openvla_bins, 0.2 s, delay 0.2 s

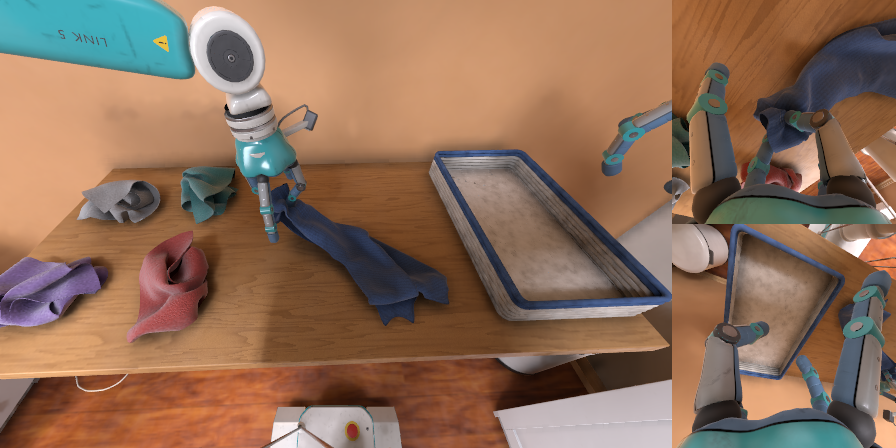R 342 -55 264, -10 60 79, -92 -35 15, 47, tips 0 -30 123, 92 0 112, 0 30 123, -96 0 109. L -90 -38 408, 11 67 74, 99 -5 -10, 2, tips 0 10 122, 75 0 122, 0 -6 123, -75 0 122. Base. Head 0 48. Camera 355, 0 -67 -74

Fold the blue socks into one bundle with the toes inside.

131 128 128 124 138 130 94 128 128 128 128 128 128 128 128 128 128 128 128 115 134 136 128 123 130 0 128 128 128 128 128 128 128 128 128 128 128 128 128 128 128 128 128
